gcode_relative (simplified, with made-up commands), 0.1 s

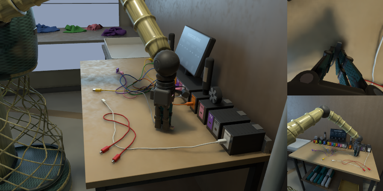R 755 -604 25, 0 0 -100, -50 -86 0, 15. Base. Camera 564 -1401 523, 13 89 -43, 99 -13 2

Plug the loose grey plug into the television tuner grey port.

G91 G1 X5.0 Y-3.7 Z18.6 A0.0 B0.0 C1.7 S0.3
